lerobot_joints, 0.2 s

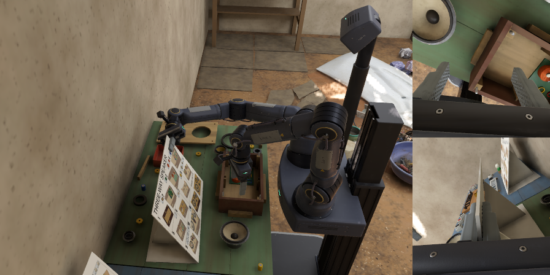R joints 22 91 86 48 -18 67 -55, 641 43 239, -6 100 0, 87 6 -50, 3. L joints -32 11 -17 117 -19 58 47, 359 169 198, 0 -1 -100, 38 -93 1, 82. Torso joints 529. Base. Camera 386 1191 1209, 7 -79 -61, -100 -10 1
{"right_j1.pos": 21.8, "right_j2.pos": 91.1, "right_j3.pos": 86.0, "right_j4.pos": 48.3, "right_j5.pos": -18.1, "right_j6.pos": 67.3, "right_j7.pos": -54.8, "right_grip.pos": 3, "left_j1.pos": -31.6, "left_j2.pos": 10.9, "left_j3.pos": -17.4, "left_j4.pos": 117.4, "left_j5.pos": -18.7, "left_j6.pos": 58.4, "left_j7.pos": 47.2, "left_grip.pos": 74, "t1.pos": 529.4, "forward.pos": 0.0, "left.pos": 0.0, "turn_left.pos": 0.0}

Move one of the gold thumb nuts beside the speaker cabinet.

{"right_j1.pos": 21.2, "right_j2.pos": 88.9, "right_j3.pos": 86.2, "right_j4.pos": 48.7, "right_j5.pos": -17.2, "right_j6.pos": 67.2, "right_j7.pos": -52.8, "right_grip.pos": 0, "left_j1.pos": -31.6, "left_j2.pos": 10.8, "left_j3.pos": -17.4, "left_j4.pos": 117.5, "left_j5.pos": -18.7, "left_j6.pos": 58.4, "left_j7.pos": 47.2, "left_grip.pos": 74, "t1.pos": 529.5, "forward.pos": 0.0, "left.pos": 0.0, "turn_left.pos": 0.0}
